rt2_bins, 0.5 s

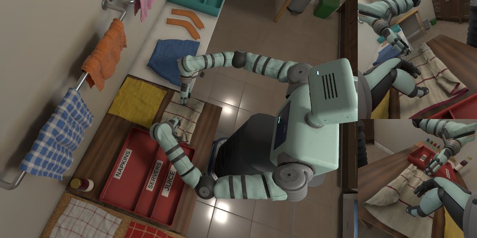R 538 -83 61, -28 0 -96, 8 100 -2, 36, tips 13 15 104, 18 63 105, 4 64 105. L 538 89 58, -28 0 -96, -8 100 3, 36, tips 13 -15 105, 18 -63 105, 4 -64 105. Base. Camera 501 429 1024, 4 -38 -92, -95 -31 8

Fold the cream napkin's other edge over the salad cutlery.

0 129 128 129 127 126 127 141 128 128 128 128 128 128 128 128 128 129 128 129 129 126 129 140 128 128 128 128 128 128 128 128 128 128 128 128
